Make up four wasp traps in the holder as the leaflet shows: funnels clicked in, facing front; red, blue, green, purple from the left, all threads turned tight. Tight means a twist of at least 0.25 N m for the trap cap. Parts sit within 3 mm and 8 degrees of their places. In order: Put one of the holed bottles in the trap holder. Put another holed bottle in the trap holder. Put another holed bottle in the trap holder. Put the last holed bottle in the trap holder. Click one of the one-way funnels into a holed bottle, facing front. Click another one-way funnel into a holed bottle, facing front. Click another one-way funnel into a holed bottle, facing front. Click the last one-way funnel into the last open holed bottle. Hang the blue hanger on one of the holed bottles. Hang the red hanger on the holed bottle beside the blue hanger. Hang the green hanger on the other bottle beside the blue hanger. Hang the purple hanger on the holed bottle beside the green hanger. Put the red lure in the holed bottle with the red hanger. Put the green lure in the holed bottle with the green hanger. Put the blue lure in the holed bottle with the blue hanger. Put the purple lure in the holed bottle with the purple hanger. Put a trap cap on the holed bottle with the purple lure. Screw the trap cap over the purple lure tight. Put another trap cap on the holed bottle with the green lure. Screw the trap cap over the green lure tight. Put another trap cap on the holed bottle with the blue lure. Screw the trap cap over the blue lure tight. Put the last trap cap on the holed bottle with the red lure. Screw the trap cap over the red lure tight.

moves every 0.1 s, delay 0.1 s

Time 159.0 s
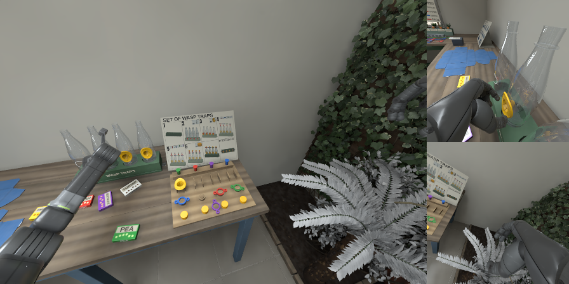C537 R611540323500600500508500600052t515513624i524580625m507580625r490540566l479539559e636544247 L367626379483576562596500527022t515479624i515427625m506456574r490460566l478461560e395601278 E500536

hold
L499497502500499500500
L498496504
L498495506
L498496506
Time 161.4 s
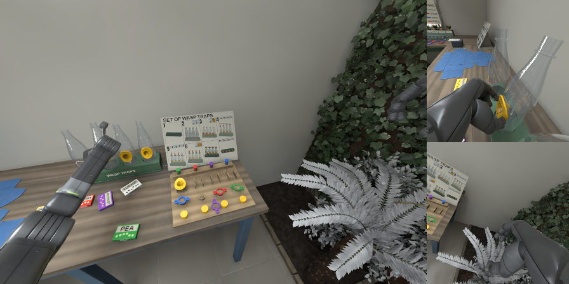C537 R611540323500600500508500600052t515513624i524580625m507580625r490540566l479539559e636544248 L365622387482577561596500529023t510480624i514427625m506456574r490460566l478461560e399596287 E500536

L497501512
L497501513t510497501
Lt507495500i502504500l500500499
Lt506489499i502509499m500500497r500500498l501500498
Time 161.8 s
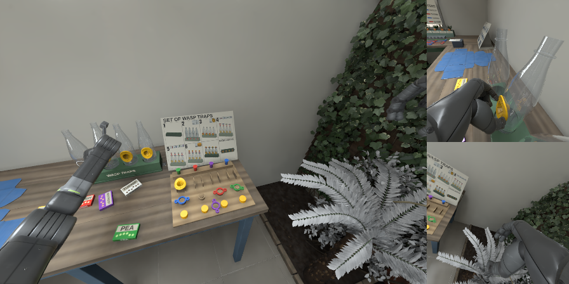C537 R611540323500600500508500600052t515513624i524580625m507580625r490540566l479539559e635544249 L364622388481577560596500529024t510481624i514427625m506456574r490460566l478461560e400596289 E500536

Lt506484497i503515497r500500497l501500497
Lm500500497r500500497
Lt506486498i502513498m500500497r500500497l501500497
Lt506488498i502512498m500500497r500500497
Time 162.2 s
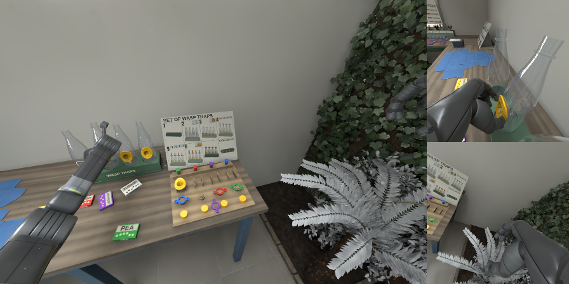C536 R611540324500600500508500600052t515513624i524580625m507580625r490540566l479539559e635544250 L364622388481578560596500530022t509479624i514428624m506456571r490460563l479461557e400596290 E500536

L498501510i502511498m500500497r500500497l501500498
L499501506i502511499m500500497r500500497l500500498
L500502503t506489499m500500497l500500498
L501502500i502510499m500500497r500499497l500499498
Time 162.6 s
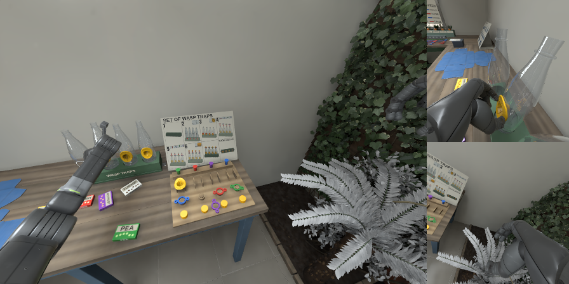C537 R611540324500600500508500600052t515513624i524580625m507580625r490540566l479539559e635544249 L364622387481577561596500530022t510479624i514428625m506456567r490460560l479461554e399596289 E500536

L501502498t505492499i502508499m500500497
L502502497t505495499i502506499m500499498l500499499
L502502496t504496500i501504500m500499500r499498500l500499500
L502503495t502498500i500503500m500500502r499499501l500499501
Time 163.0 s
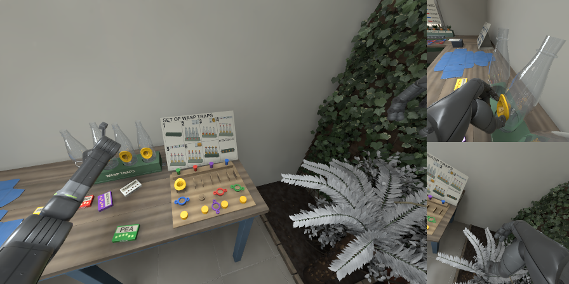C537 R611540323500600500508500600052t515513624i524580625m507580625r490540566l479539559e636544247 L365623385481577561596500529021t513478624i515428625m506456564r491459557l479460552e398598284 E500536

L501502495m500501504r500500503l500500502
L501502495t501499500i500502500m500501504r500501503l500501503
L501502495m500500504r500501503
L501502495t501500500i500501500m500500503r500500503l501501502
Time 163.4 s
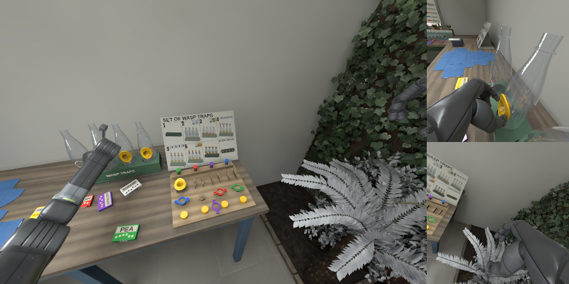C537 R611540323500600500508500600052t515513624i524580625m507580625r490540566l479539559e636544247 L366624383482577562596500528020t515478624i515428626m506456567r490459560l478460554e398599282 E500536

L501502495l501500502
L501502495t500499500m500500502r500500502
L501502495
L501502495l500500501
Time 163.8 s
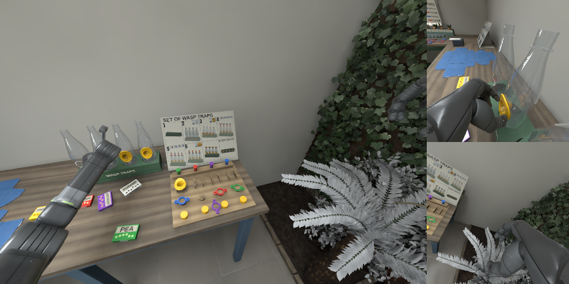C537 R611540323500600500508500600052t515513624i524580625m507580625r490540566l479539559e636544247 L367625381482577562596500528020t515478624i515429626m506457570r490459563l479460557e397600281 E500536

L501502495m500500501r500500501
L501502495t500502500i500499500m500500502r500500502l500500502
Lm500500502
Lm500500502r500500502
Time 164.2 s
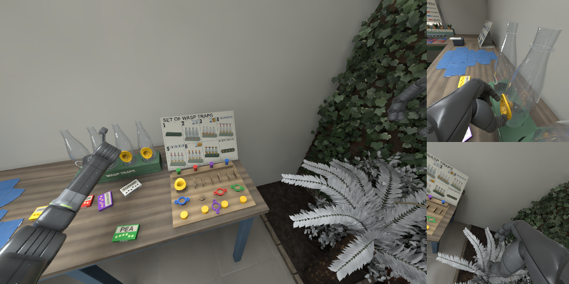C537 R611540323500600500508500600052t515513624i524580625m507580625r490540566l479539559e636544247 L367626380482577562596500528020t515478624i515429626m506457572r490459564l479460558e396601279 E500536

Lm500500502l500501501
hold
L500497499
L500488496
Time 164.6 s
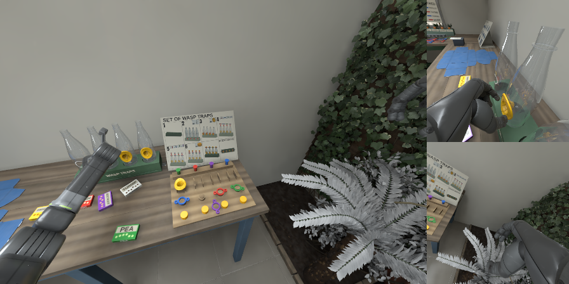C537 R611540323500600500508500600052t515513624i524580625m507580625r490540566l479539559e636544247 L367626379482577562596500528022t515479624i515428626m506457574r490459566l478461560e396601279 E500536

L500477495
L500466495
L500459497500501501500t500503500i500497500
L502454498499505504500t500509500i500491500
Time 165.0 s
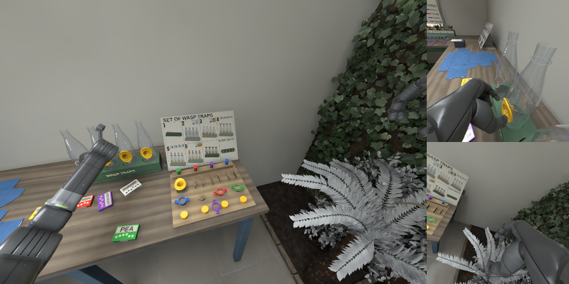C537 R611540323500600500508500600052t515513624i524580625m507580625r490540566l479539559e636544247 L368619378482577562596500528022t515479624i515428626m506457574r490459566l478461560e395600279 E500536

L507456499497509508500t500514500i500486500e489485501
L520469499496513512500t500515500i500485500
L533484498495514514500
L543495498495515515500
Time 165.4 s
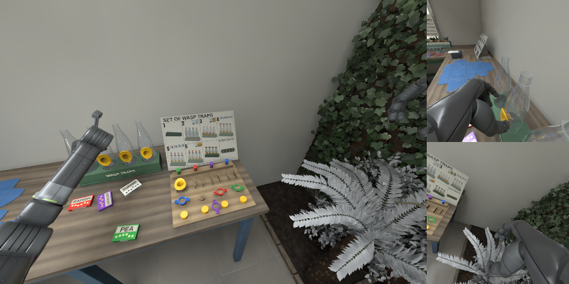C537 R611540323500600500508500600052t515513624i524580625m507580625r490540566l479539559e636544247 L371603378481577561598510518042t515492624i515414626m506457574r490459566l478461560e391595279 E500536

L547498498495515514500
L549499498496516514500e502504499
L548500497496516514500e502503500
L547502497495516515500e503503501
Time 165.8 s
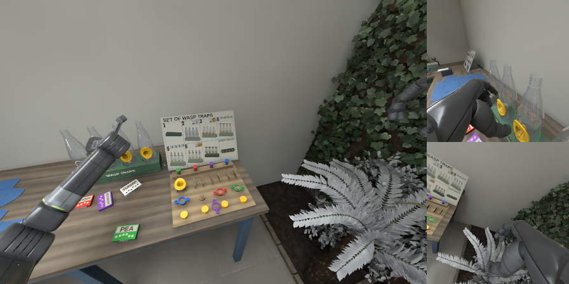C537 R611540323500600500508500600052t515513624i524580625m507580625r490540566l479539559e636544247 L388602377478577560596529498049t515497624i515409626m506457574r490459566l478461560e392597278 E500536

L545505497495515514500e506504502
L543509498495515514500e506505502
L541513498495515514500e506505501
L539518498495516514500e505507500
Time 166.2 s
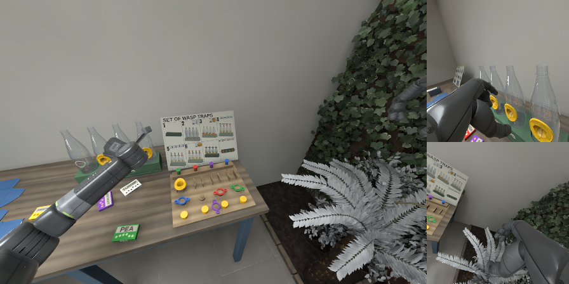C537 R611540323500600500508500600052t515513624i524580625m507580625r490540566l479539559e636544247 L405604376476576560586546477049t515497624i515409626m506457574r490459566l478461560e394598279 E500536

L537521498496516514500e505507499
L535526498495516514500e504508497
L533529498495515514500e505507497
L530533498495515514500e505508497
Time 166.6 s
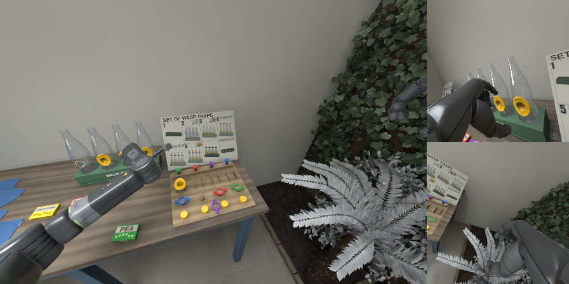C537 R611540323500600500508500600052t515513624i524580625m507580625r490540566l479539559e636544247 L420612376473575560569559457049t515497624i515409626m506457574r490459566l478461560e396601279 E500536

L529537498496515514500e505508497
L527539498496516514500
L527539498495516514500
L527540498495516514500
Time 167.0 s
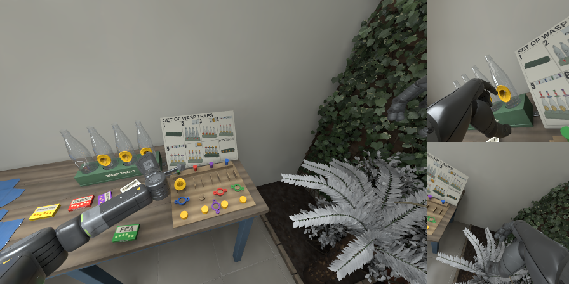C537 R611540323500600500508500600052t515513624i524580625m507580625r490540566l479539559e636544247 L431625375471574561547567442049t515497624i515409626m506457574r490459566l478461560e398604278 E500536

L524535498496514513500
L514522498497508508500
L505508499
hold
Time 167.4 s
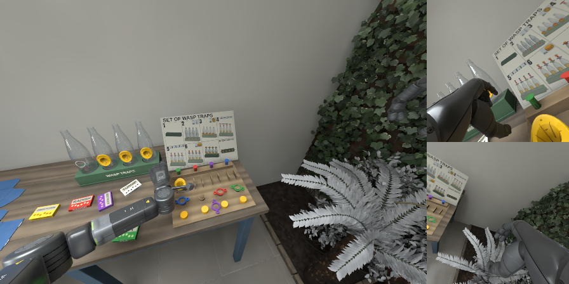C537 R611540323500600500508500600052t515513624i524580625m507580625r490540566l479539559e636544247 L440639374470572562524569432049t515497624i515409626m506457574r490459566l478461560e401607277 E500536

hold
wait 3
L498498501
hold
hold
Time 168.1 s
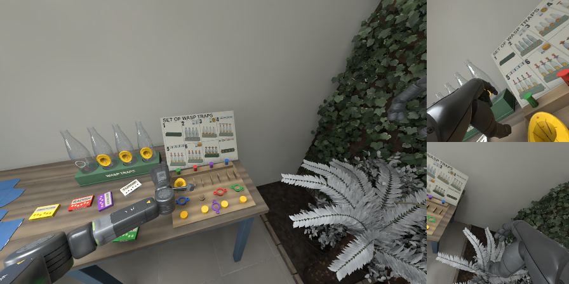C537 R611540323500600500508500600052t515513624i524580625m507580625r490540566l479539559e636544247 L441639375470573562524569431049t515497624i515409626m506457574r490459566l478461560e401608277 E500536

hold
B500502501
B499511507
B496526516
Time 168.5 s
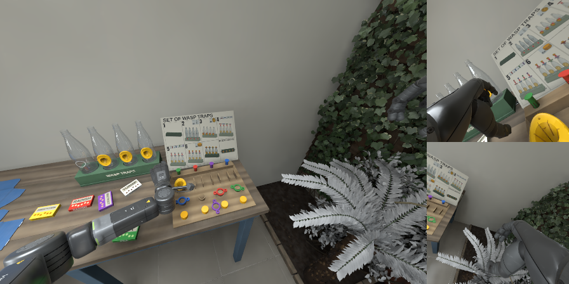C537 R611540323500600500508500600052t515513624i524580625m507580625r490540566l479539559e636544247 L440639375470572562524569431049t515497624i515409626m506457574r490459566l478461560e401607278 E500536

B494541526
B493550532
B492554534
B492550531
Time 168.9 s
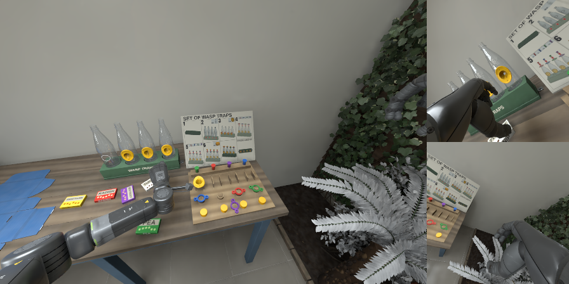C537 R609540323500600500508500600052t515513624i524580625m507580625r490540566l479539559e638543246 L439639375470573562525569431049t515497624i515409626m506457574r490459566l478461560e403607278 E500536

B494541525
B497525516
hold
hold
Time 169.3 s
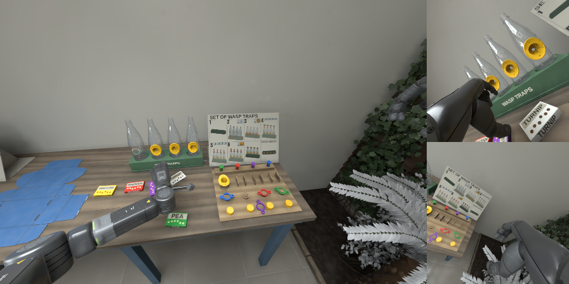C537 R612539323501600500508500600052t515513624i524580625m507580625r490540566l479539559e640544247 L442639375470573562525569432049t515497624i515409626m506457574r490459566l478461560e404607278 E500536

hold
hold
hold
hold
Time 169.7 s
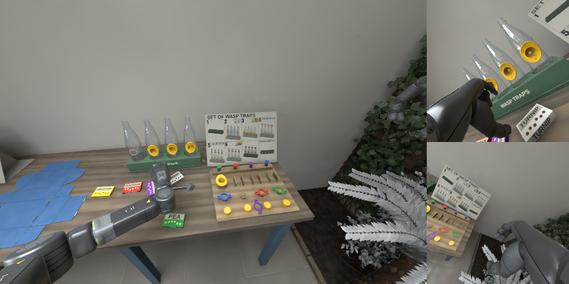C537 R611541323500600500508500600052t515513624i524580625m507580625r490540566l479539559e635544247 L440638375470572562524569431049t515497624i515409626m506457574r490459566l478461560e399607277 E500536

L497500499
hold
hold
hold
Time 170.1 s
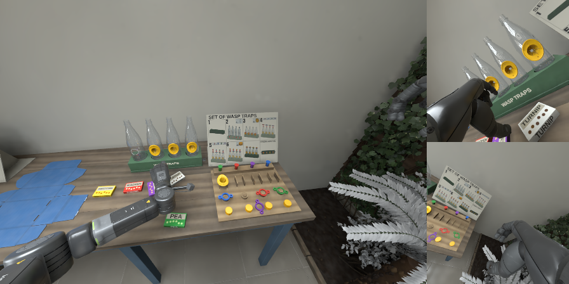C537 R611540323500600500508500600052t515513624i524580625m507580625r490540566l479539559e636544247 L441639375470573562524569431049t515497624i515409626m506457574r490459566l478461560e401607277 E500536

hold
L511496499498505505500
L523492499497511510500
L533489498496514513500
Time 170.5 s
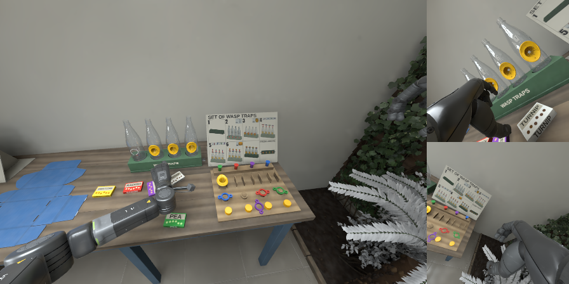C537 R611540323500600500508500600052t515513624i524580625m507580625r490540566l479539559e636544247 L443638375469572562519568430049t515497624i515409626m506457574r490459566l478461560e401607278 E500536

L533490498495514514500
L534490498495514513500e505491513
L534490498495515513500
L533491498495515513500
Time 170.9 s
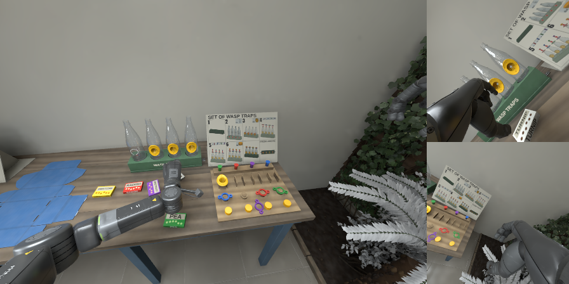C537 R611540323500600500508500600052t515513624i524580625m507580625r490540566l479539559e636544247 L456634374468570564494565424049t515497624i515409626m506457574r490459566l478461560e403605281 E500536

L533493498495515514500
L533494498495514514500
L534495498496515513500e510490515
L534497498495515513500e511489516
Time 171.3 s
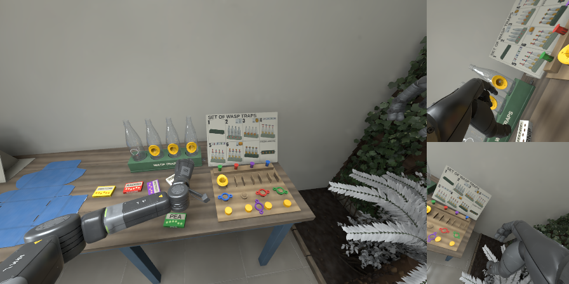C537 R611540323500600500508500600052t515513624i524580625m507580625r490540566l479539559e636544247 L469632374468569565468557424049t515497624i515409626m506457574r490459566l478461560e406602286 E500536

L534499498495515513500e512489516
L534501498495514513500e515490516
L533503498495514513500
L532505498495515513500
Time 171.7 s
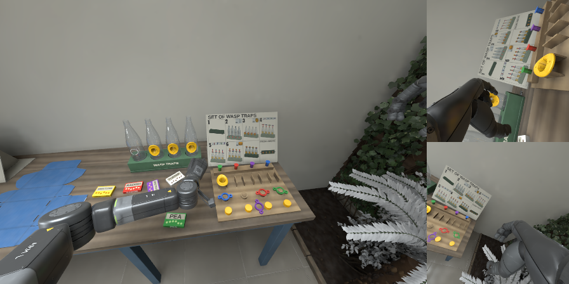C537 R611540323500600500508500600052t515513624i524580625m507580625r490540566l479539559e636544247 L482632373468567567445544430049t515497624i515409626m506457574r490459566l478461560e410598292 E500536

L532508497495515513500
L531511498496514513500
L532512497496514513500
L531514498495515514500e522488514
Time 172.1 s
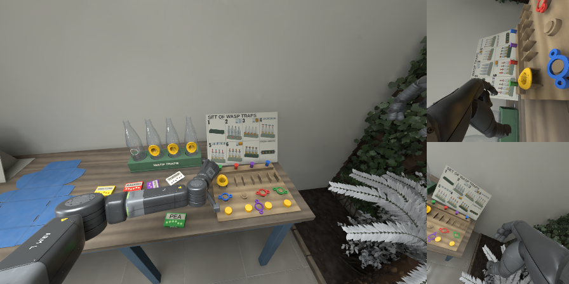C537 R611540323500600500508500600052t515513624i524580625m507580625r490540566l479539559e636544247 L495635373469566569426529440049t515497624i515409626m506457574r490459566l478461560e417595297 E500536

L531514498495515514500e523486515
L530515498495515513500e525487514
L529514497495514512500
L522510498496511510500
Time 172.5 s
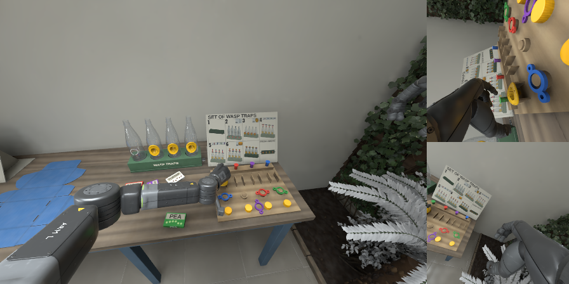C537 R611540323500600500508500600052t515513624i524580625m507580625r490540566l479539559e636544247 L507641372471565571412510455049t515497624i515409626m506457574r490459566l478461560e426591303 E500536

L514506498498507506500
L506503499499503503500
hold
hold
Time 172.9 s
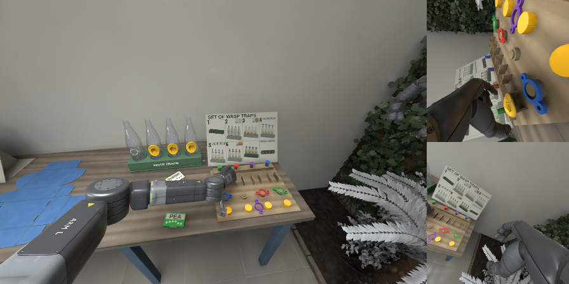C537 R611540323500600500508500600052t515513624i524580625m507580625r490540566l479539559e636544247 L512644372472564571408502462049t515497624i515409626m506457574r490459566l478461560e431589305 E500536

hold
hold
L499505497
L499512496500501499500
L499516496
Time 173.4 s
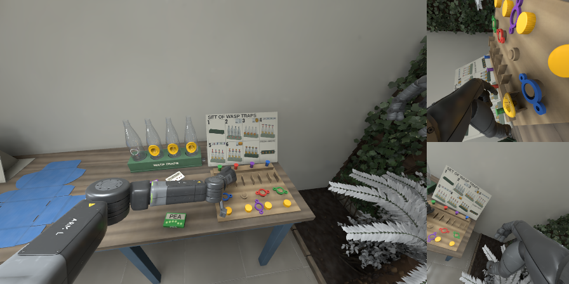C537 R611540323500600500508500600052t515513624i524580625m507580625r490540566l479539559e636544247 L512645371472564571408502462049t515497624i515409626m506457574r490459566l478461560e432589305 E500536

L499513498
L500508498
hold
hold
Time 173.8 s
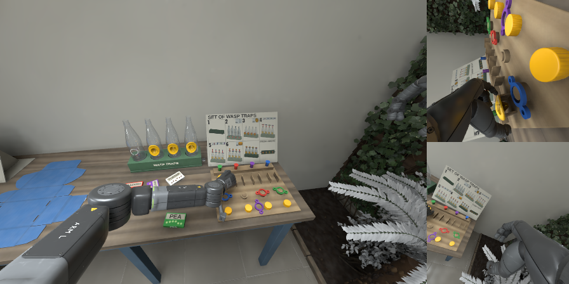C537 R611540323500600500508500600052t515513624i524580625m507580625r490540566l479539559e636544247 L512650371473565571407502463049t515497624i515409626m506457574r490459566l478461560e432593303 E500536

Lt500497500i500501500
Lt500491500i500506500
Lt500488500i500510500
Lt500489500i500510500
Lt500496500i500509500
